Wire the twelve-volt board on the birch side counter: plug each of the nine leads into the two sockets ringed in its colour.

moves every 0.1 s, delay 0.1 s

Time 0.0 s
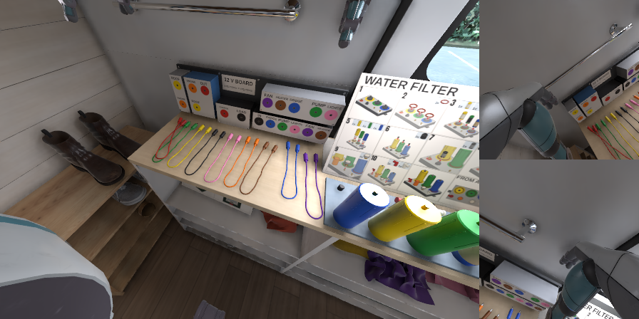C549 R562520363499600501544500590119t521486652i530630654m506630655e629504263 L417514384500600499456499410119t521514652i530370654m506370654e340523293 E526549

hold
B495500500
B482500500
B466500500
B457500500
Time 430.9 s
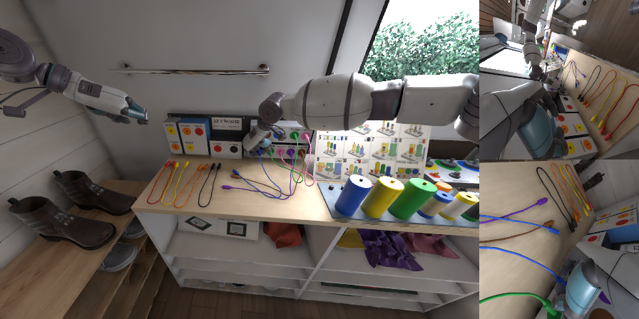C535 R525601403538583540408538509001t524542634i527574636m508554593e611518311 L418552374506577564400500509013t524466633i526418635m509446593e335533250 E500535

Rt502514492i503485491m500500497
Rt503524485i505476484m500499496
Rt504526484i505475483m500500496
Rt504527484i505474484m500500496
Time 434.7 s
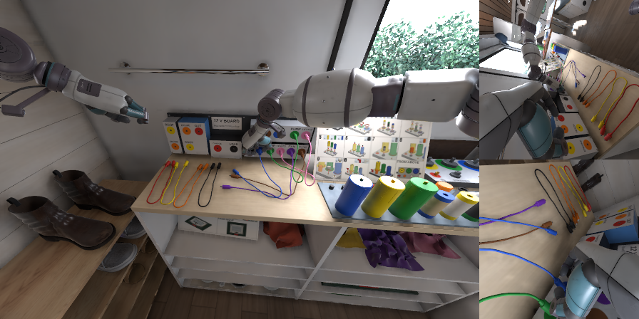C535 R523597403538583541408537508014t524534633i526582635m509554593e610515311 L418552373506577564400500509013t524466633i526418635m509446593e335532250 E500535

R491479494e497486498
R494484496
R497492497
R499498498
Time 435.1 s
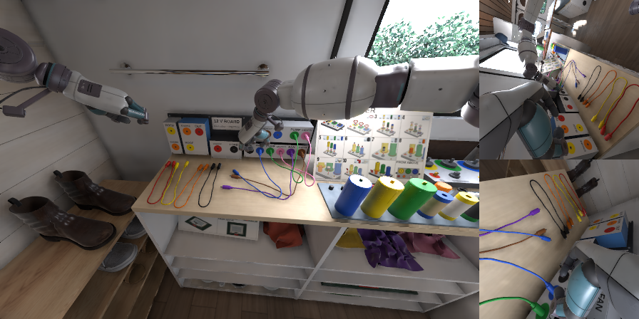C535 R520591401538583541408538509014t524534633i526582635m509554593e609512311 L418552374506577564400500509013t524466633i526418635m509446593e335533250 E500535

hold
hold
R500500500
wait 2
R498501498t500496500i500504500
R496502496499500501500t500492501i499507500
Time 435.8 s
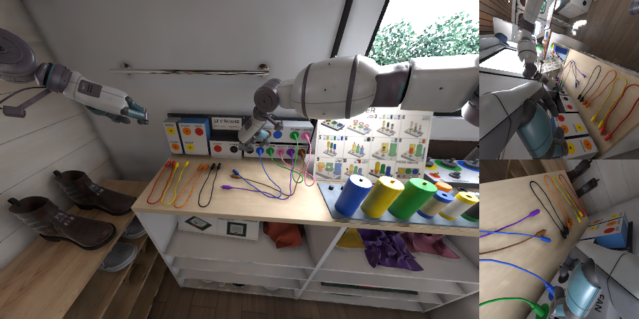C535 R520591400538583540408538509015t524533633i526583635m509554593e609512311 L418552374506577564400500509013t524466633i526418635m509446593e335533250 E500535

R494503493498501502500t500490502i499510501
R493504492497501503500t497489508i498511507
R490505489496501504500t496489512i497509511
R488506487495501504500t497489515i497511516
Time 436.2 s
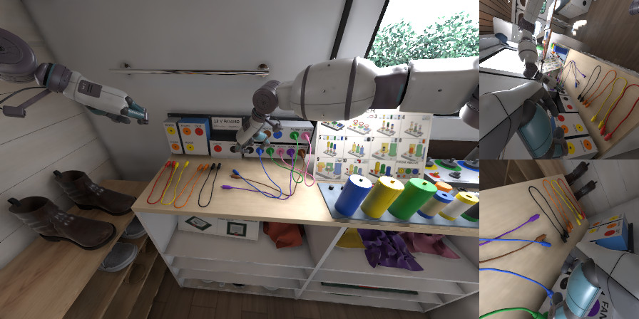C535 R517593397535586537406534508035t522520641i523597642m509554593e609513311 L418552374506577564400500509013t524466633i526418635m509446593e335533250 E500535

R486507484494502505500t499490512i498508512
R484508482494502506500t502494508i499506507e500504501
R484508482494502506500i500502502
R484508483494502506500
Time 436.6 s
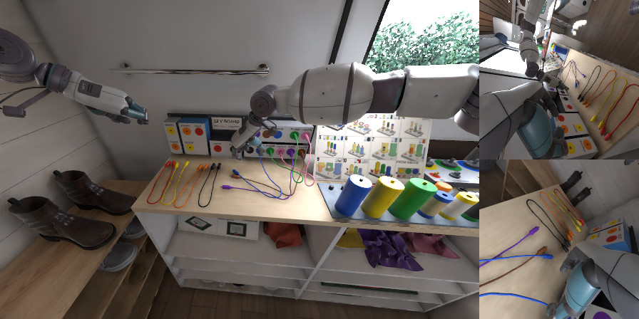C535 R510596390529591529404528508050t522510654i521606654m509555593e609515312 L418552374506577564400500509013t524466633i526418635m509446593e335533250 E500535

R487507485495501505500t501499500
R489506487496501505500t499499499
R491505490496501504500
R493504492497501503500
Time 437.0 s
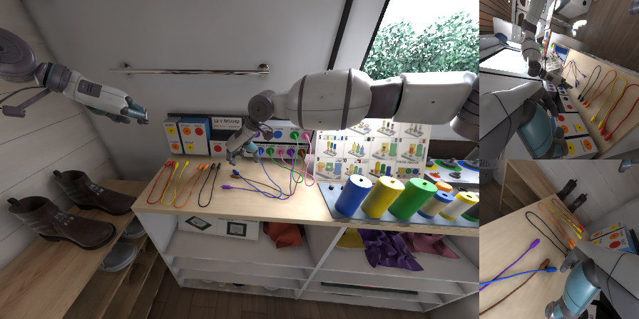C535 R506598384524594523403522508050t522510653i521606654m509555593e610518312 L418552374506577564400500509013t524466633i526418635m509446593e335533250 E500535

R494503494498501502500
R496502495498500502500
R497502496
R498502497499500501500
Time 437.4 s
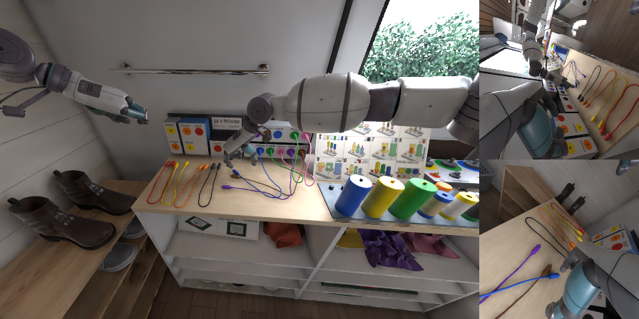C535 R503599382521596520402520508051t522509653i521606654m509555593e610520312 L418552374506577564400500509013t524466633i526418635m509446593e335533250 E500535

R498501498
hold
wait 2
R499504500
R499509499500501500500e499502501
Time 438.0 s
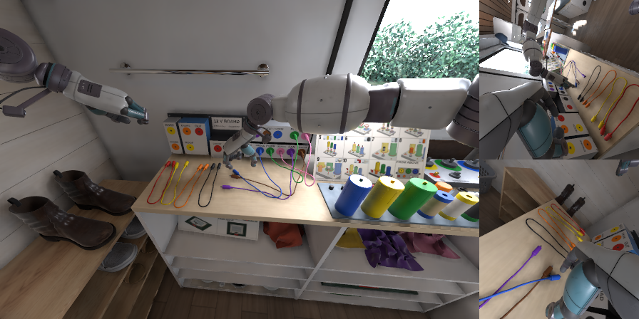C535 R503600381521596519402519508051t522509653i521606654m509555593e610520312 L418552374506577564400500509013t524466633i526418635m509446593e335533250 E500535

R499512498e499503501
R499512499500501501500e499503501
R499511499
R500509499
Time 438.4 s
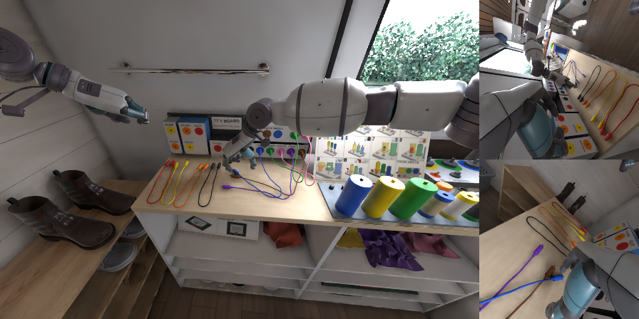C535 R502604381521596519402519509051t522509653i521606654m509555593e610521313 L418552374506577564400500509013t524466633i526418635m509446593e335533250 E500535

R505507501499500500500
R511502506
R516502510
R517500510
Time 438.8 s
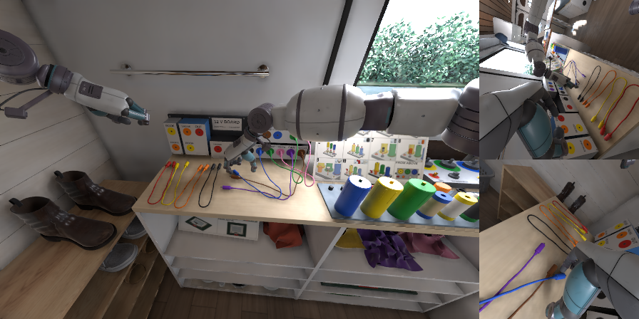C535 R504606382520596519402518509051t522509653i521607654m509555593e611524313 L418553374506576564400500509013t524466633i526418635m509446593e335533250 E500535

R512494507
R506486503e503492497
R500483501e500488498
R499486499
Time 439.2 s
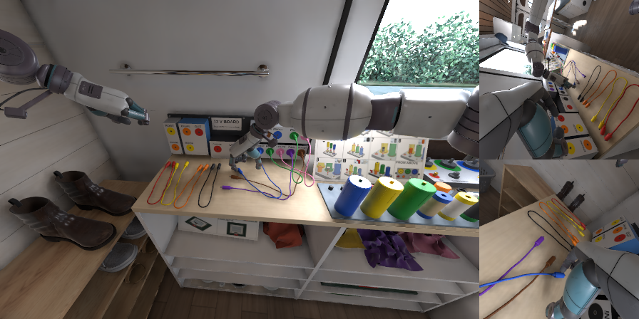C535 R508604384520596518402518509051t522509653i521606654m509555593e613524311 L417553374506577564400500509013t524466633i526418635m509446593e335533250 E500535

R499493499
hold
hold
hold
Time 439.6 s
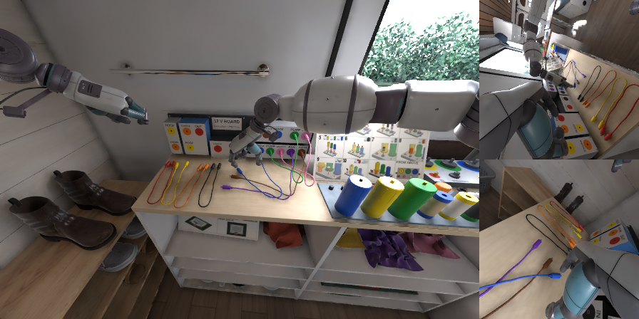C535 R508600384520596518402519509051t522509653i521606654m509555593e613521311 L418552374506577564400500509013t524466633i526418635m509446593e335533250 E500535

hold
R499500501501498501500t500504497i500496497
R498501502502496501500t501508491i501493492
R497502503504494502500t502512483i502491486
R495503503505491503500t502510483i503491484
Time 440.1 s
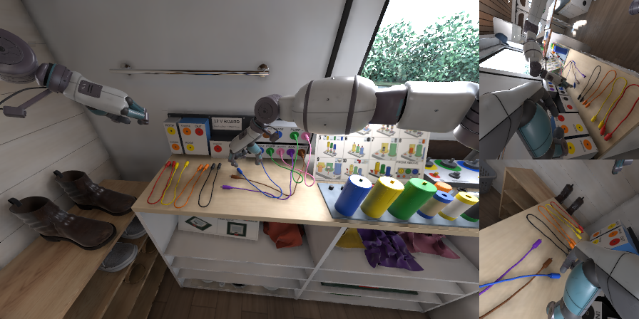C535 R508600384519596520402518507044t522514650i522601651m509555593e613522311 L418552374506577564400500509013t524466633i526418635m509446593e335533250 E500535

R494504504505489504500t501507489i502491489
R494505504506487504500t500507496i502491495
R493505505506487505500t500506499i501490499
R493505505506487505500t500508500i501495500e503516500
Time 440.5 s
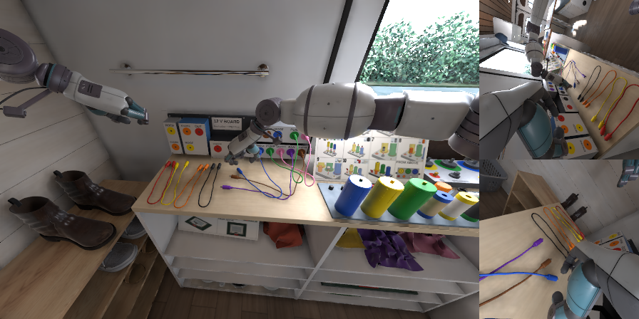C535 R505601386511595530401513494026t524526634i525589635m509555593e615527311 L418552374506577564400500509013t524466633i526418635m509446593e335533250 E500535

R494504506506487505500t500501501i500498499e504516499
R494504506506487506500t501508497i502488496m500500497e504518499
R494505506505487506500t500499499i500499500m500499500
R494505506505487506500t500502500i500501501m500500501
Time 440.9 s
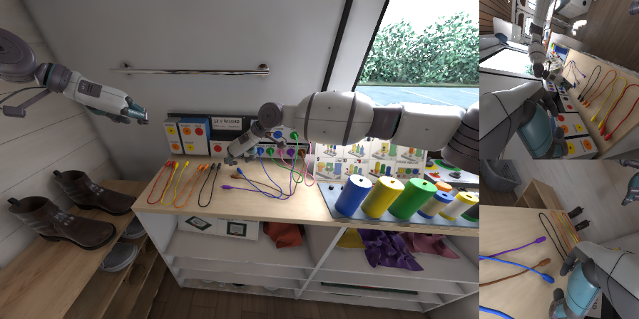C535 R502603389496592539404506474012t524534633i526578633m509555591e616536311 L418552374506577564400500509013t524466633i526418635m509446593e335533250 E500535

R495505505505489505500
R496504504504491505500
R496502503502493504500
R497502502502495502500
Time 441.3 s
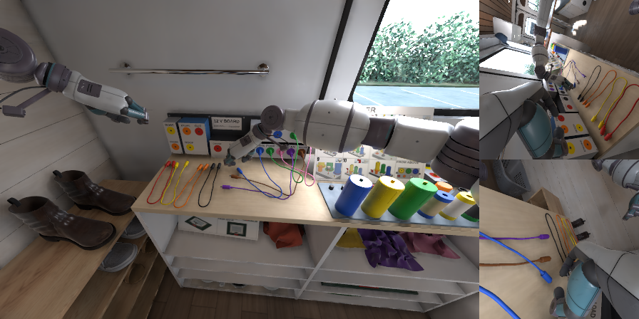C535 R499604391484589543408502462014t524534633i526582635m509554593e616543311 L418552374506577564400500509013t524466633i526418635m509446593e335533250 E500535

R498502502501496501500
R499500502501497501500
R499500501
hold
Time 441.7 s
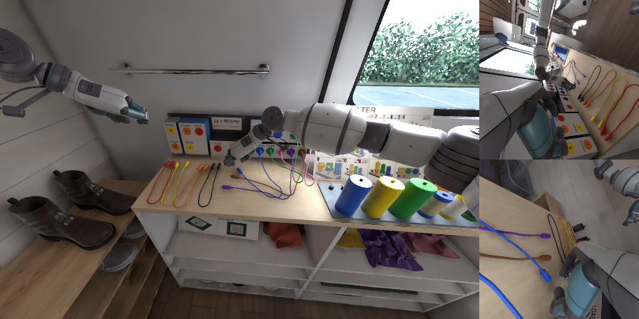C535 R498604392479588544410501455014t524534634i526582635m509554593e615546311 L418552374506577564400500509013t524466633i526418635m509446593e335533250 E500535

hold
hold
R500507500500500501500
R499513499500501501500e501505499
R499518499e499506500
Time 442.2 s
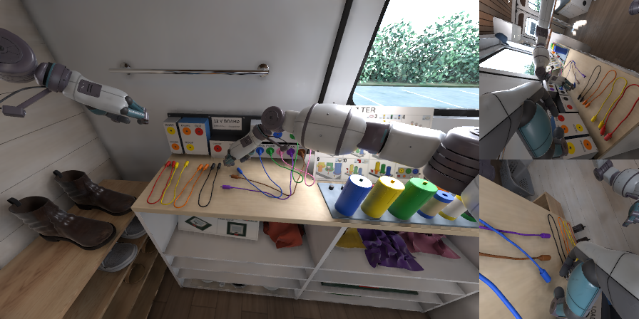C535 R498605392479587544410500455014t524534634i526582635m509554593e615547311 L418552374506577564400500509013t524466633i526418635m509446593e335533250 E500535

R499515499e500505499
R502511495e504505497
R505506490e510501494
R507502486
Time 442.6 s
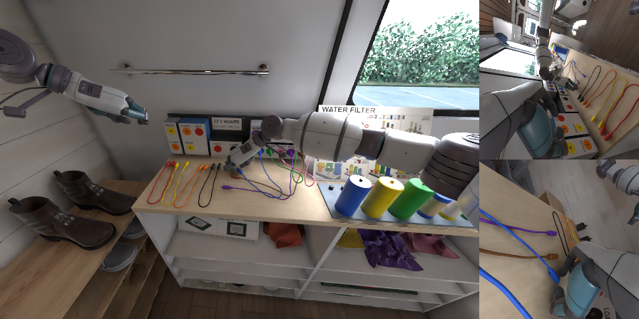C535 R498612391479587544410500456014t524534634i526582635m509554593e617549310 L418552374506577564400500509013t524466633i526418635m509446593e335533250 E500535

R507501484
R508501484
R507501486
hold
